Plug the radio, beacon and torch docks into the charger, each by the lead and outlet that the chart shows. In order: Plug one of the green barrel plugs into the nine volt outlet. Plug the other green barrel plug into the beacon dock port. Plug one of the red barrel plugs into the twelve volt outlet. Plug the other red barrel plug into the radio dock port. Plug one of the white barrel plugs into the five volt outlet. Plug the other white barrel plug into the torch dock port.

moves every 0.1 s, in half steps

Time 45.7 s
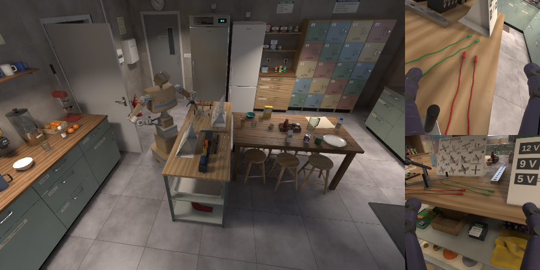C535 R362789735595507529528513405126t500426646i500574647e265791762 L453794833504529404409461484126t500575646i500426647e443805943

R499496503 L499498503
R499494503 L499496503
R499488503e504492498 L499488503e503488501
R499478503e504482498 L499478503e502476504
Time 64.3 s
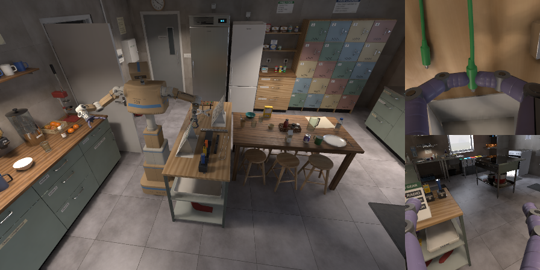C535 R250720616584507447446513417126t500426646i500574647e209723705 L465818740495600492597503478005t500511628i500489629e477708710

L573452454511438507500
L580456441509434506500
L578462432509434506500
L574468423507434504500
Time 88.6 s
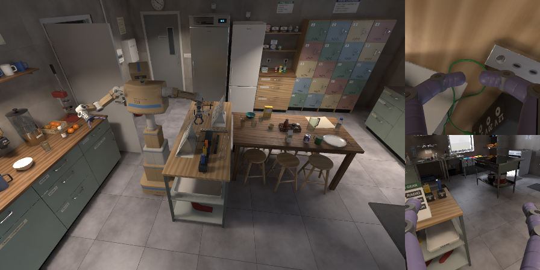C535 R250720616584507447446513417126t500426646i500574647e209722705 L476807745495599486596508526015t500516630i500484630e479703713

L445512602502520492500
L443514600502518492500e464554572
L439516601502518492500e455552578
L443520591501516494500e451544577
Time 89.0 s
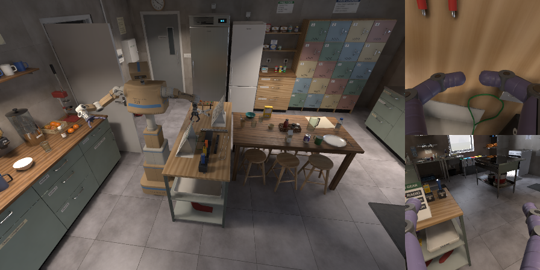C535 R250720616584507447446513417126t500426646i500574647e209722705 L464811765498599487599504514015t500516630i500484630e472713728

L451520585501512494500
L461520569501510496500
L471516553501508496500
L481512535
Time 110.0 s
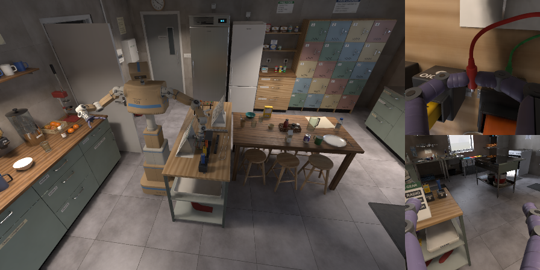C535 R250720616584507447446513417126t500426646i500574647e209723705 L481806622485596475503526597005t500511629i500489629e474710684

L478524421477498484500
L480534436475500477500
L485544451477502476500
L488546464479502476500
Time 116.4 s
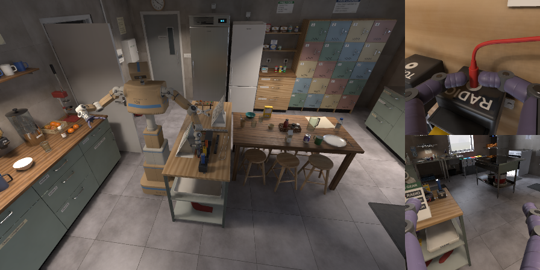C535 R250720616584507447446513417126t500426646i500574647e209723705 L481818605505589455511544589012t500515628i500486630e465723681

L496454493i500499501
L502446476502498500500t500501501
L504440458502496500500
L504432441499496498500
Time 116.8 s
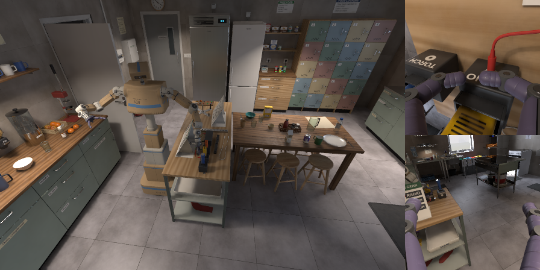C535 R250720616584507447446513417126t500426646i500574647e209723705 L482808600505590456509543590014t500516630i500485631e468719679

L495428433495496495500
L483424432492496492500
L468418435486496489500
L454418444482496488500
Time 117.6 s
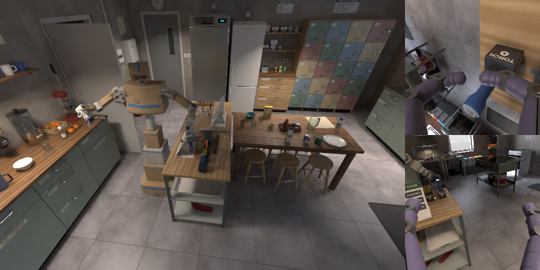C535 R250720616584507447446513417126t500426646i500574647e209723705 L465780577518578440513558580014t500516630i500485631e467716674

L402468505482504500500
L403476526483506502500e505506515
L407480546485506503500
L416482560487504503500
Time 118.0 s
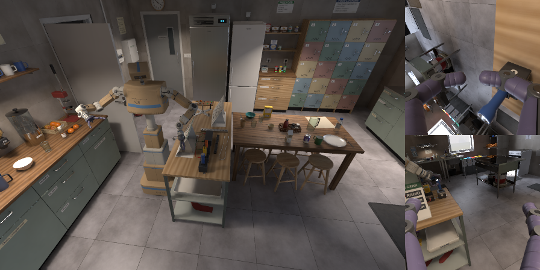C535 R250720616584507447446513417126t500426646i500574647e209723705 L445774581516570431515568572014t500516630i500485631e468717677

L421486574488504505500
L433490574490504506500
L448492564492504506500
L459494550495502505500
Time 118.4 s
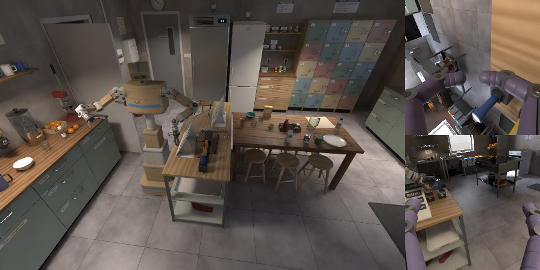C535 R250720616584507447446513417126t500426646i500574647e209723705 L431772595512566426514573567014t500516630i500485631e470717684

L472494532495502503500
L483496519
hold
hold
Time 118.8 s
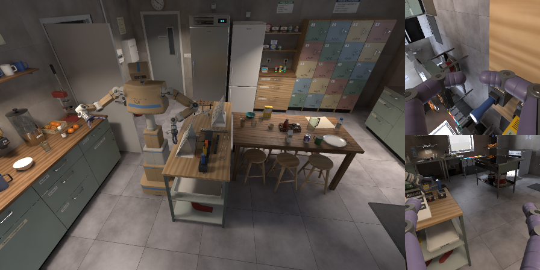C535 R250720616584507447446513417126t500426646i500574647e209723705 L426772599511565424514574565014t500516630i500485631e471717686

L501498502
hold
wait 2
B502499501
B505497503
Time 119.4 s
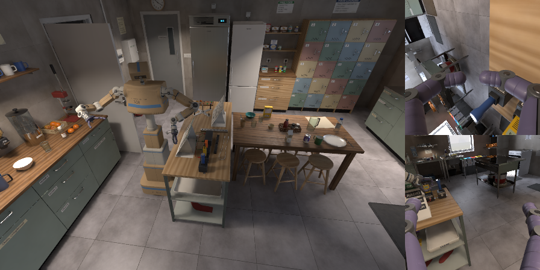C535 R250720616584507447446513417126t500426646i500574647e209723705 L427772599511565424514574565014t500516630i500485631e471717686

B508496505
B510495507
B513493509
B516491511
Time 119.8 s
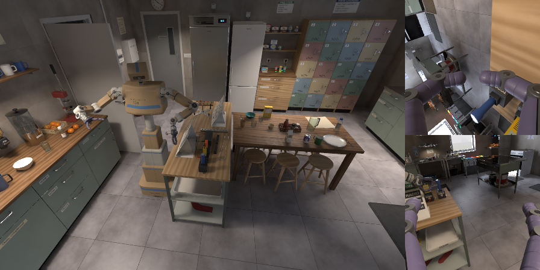C535 R249720609586507449448513415126t500426646i500574647e206723698 L426772596512565425512574566014t500516630i500485631e469717684

B518490513
B520489514
B523488515
B525487517
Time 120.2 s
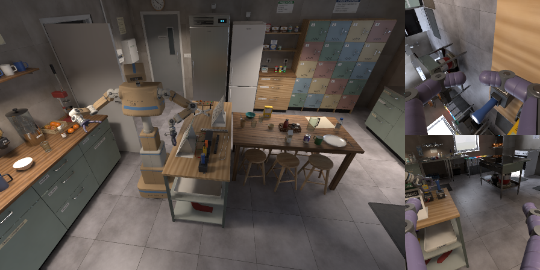C535 R248720597588507452452513413126t500426646i500574647e202723685 L425772592515565425510574566014t500516630i500485631e465717682

B527486519
B530484521
B532484521
B534482523
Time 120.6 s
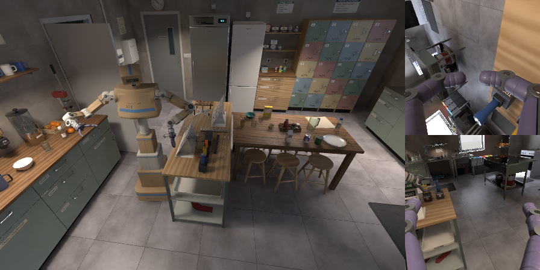C535 R248720583590507457456513411126t500426646i500574647e197723666 L425772586519565426506574567014t500516630i500485631e459717678

B536481525
B539480527
B540480527
B543478529
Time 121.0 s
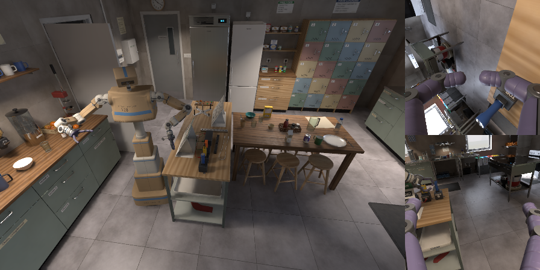C535 R249720559593507465464513408126t500426646i500574647e191723641 L425772577525565428501574567014t500516630i500485631e452717672

B544477530
B545477530
B547476531
B549475533
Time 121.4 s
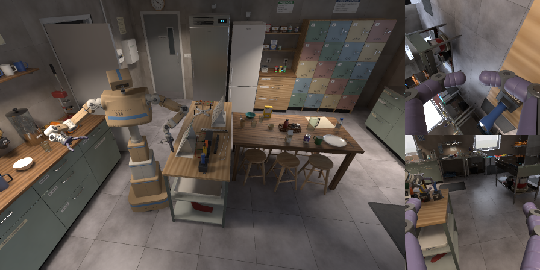C535 R252720533596507473472513405126t500426646i500574647e187723611 L426772567532565430495574567014t500516630i500485631e445717664

B550475534
B551475535
B550475534
B551474535
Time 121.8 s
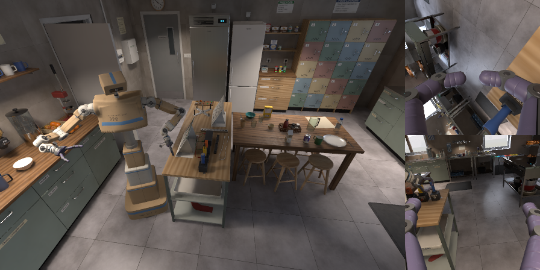C535 R258720508598507482481513403126t500426646i500574647e187723577 L428772558538565434489574566014t500516630i500485631e437717655

B553473536
B555472537
B555472537
B555472538
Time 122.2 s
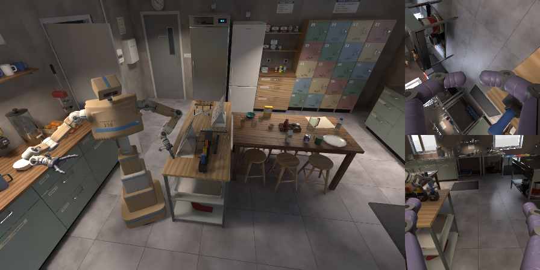C535 R268720476600507493492513401126t500426646i500574647e189722540 L432772545545565439481574564014t500516630i500485631e430717645

B554473537
B556473537
B555473537
B555472538
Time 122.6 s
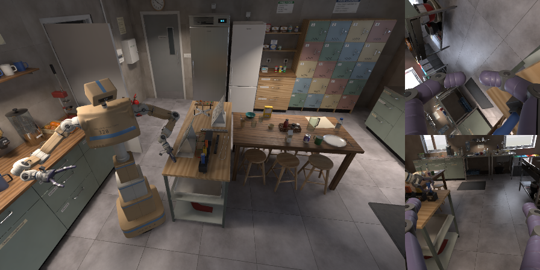C535 R279720453600507503502513401126t500426646i500574647e196723503 L436771537551565443475574562014t500516630i500485631e424717633

B554473537
B554473536
B552473535
B551474535
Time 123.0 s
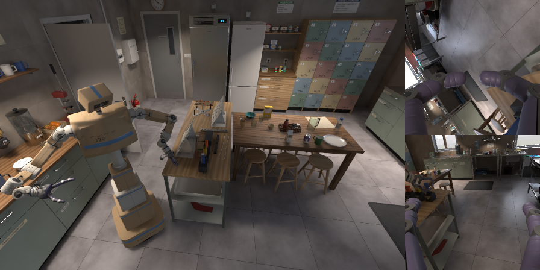C535 R296720423599507514513513402126t500426646i500574647e206723468 L442772525557565449468574559014t500516630i500485631e420717621

B551474535
B550475534
B550475534
B549475533
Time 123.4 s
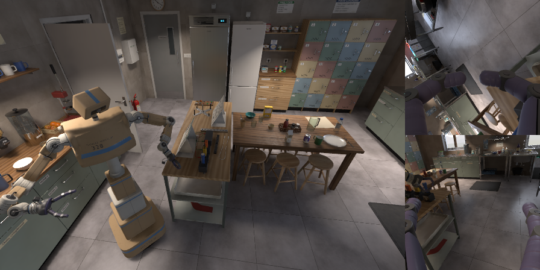C535 R313720401597507524523513404126t500426646i500574647e219723437 L448772517562565455463574556014t500516630i500485631e416717610

B548475532
B546477531
B545478530
B541479528
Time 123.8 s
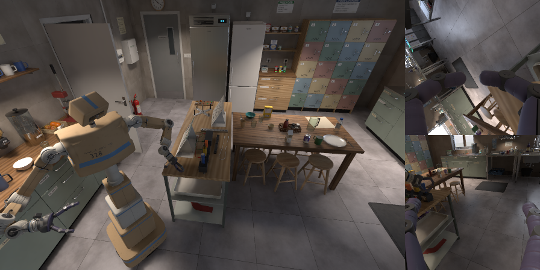C535 R330720381594507532531513406126t500426646i500574647e233723409 L454772508566565461458574552014t500516630i500485631e414717599

B540479527
B539480527
B537481526
B534482523
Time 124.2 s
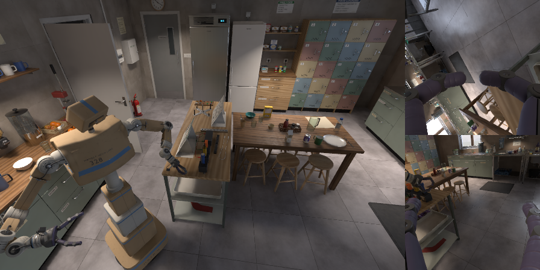C535 R346720367592507539538513409126t500426646i500574647e247723386 L460772503568565466454574549014t500516630i500485631e413717590

B533483522
B531484521
B528485519
B526486517
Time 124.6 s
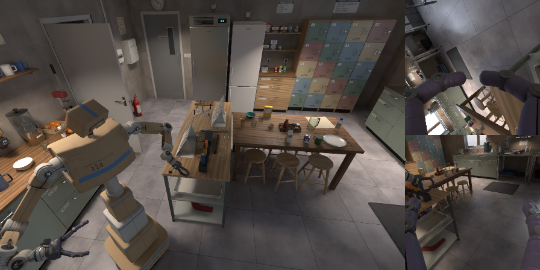C535 R359720356589507545544513411126t500426646i500574647e260723369 L465772499570565470451574546014t500516630i500485631e413717583

B523488516
B521489515
B518490513
B516492511
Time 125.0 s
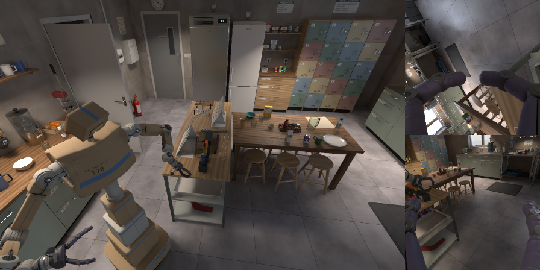C535 R367720350588507548547513413126t500426646i500574647e269723358 L468772496571565472450574544014t500516630i500485631e413717578

B513493509
B511494507
B508496505
B505498504
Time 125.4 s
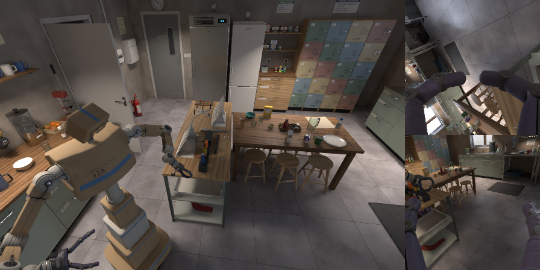C535 R372720346586507550549513414126t500426646i500574647e274723352 L470771495572565474449574543014t500516630i500485631e414717575

hold
B501499501
B502499501
B504499502
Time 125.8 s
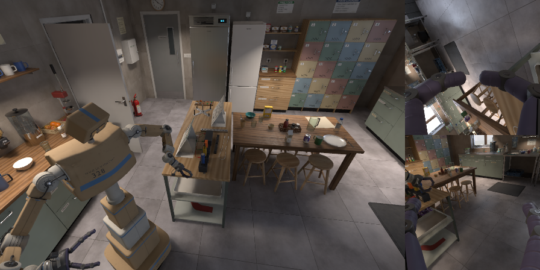C535 R373720346586507550549513414126t500426646i500574647e275723351 L470771495572564474449574543014t500516630i500485631e414717575

B506499504
B509499505
B511499507
B513498508
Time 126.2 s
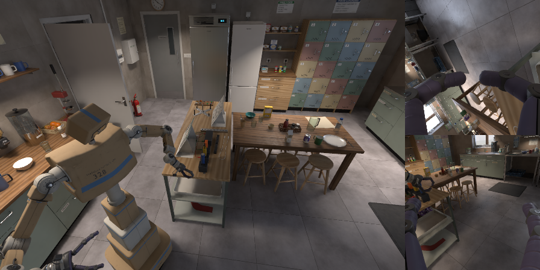C535 R379720344585507552551513415126t500426646i500574647e280723348 L473772495572565476448574542014t500516630i500485631e415717573

B514498509
B516497510
B519497511
B521497513
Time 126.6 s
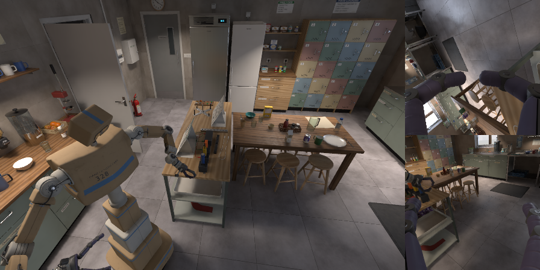C535 R387720341584507554553513416126t500426646i500574647e288723342 L477772494573565478447574540014t500516630i500485631e417717571

B523497514
B524496515
B527496516
B528496517
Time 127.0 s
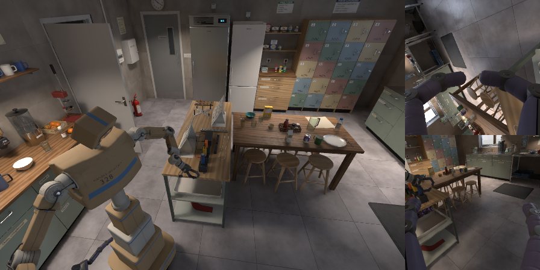C535 R401720337581507558557513419126t500426646i500574647e301723334 L484772494574565481445574538014t500516630i500485631e420717569

B530496519
B532495520
B533495520
B535495521
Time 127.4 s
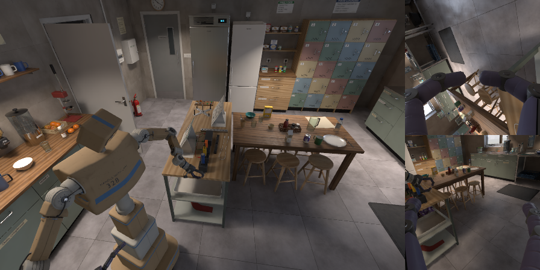C535 R419720333578507562561513422126t500426646i500574647e319723324 L493772494575565485443574535014t500516630i500485631e424717565

B537495523
B538495524
B539495524
B541494525
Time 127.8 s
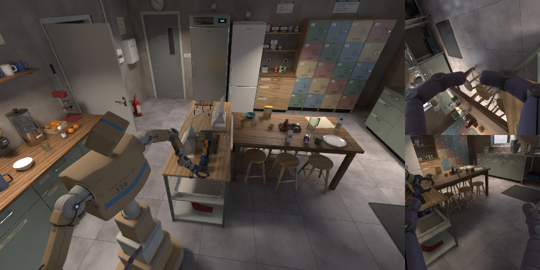C535 R440720329573507568566513426126t500426646i500574647e341723314 L503772495576565490441574531014t500516630i500485631e430717561

B543494526
B545494527
B545494528
B547493529
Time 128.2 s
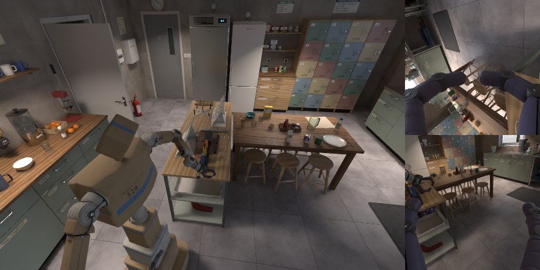C535 R466720327568507573572513432126t500426646i500574647e367723304 L515772497576565496438574526014t500516630i500485631e437717557

B547494529
B549494530
B549493530
B550493531
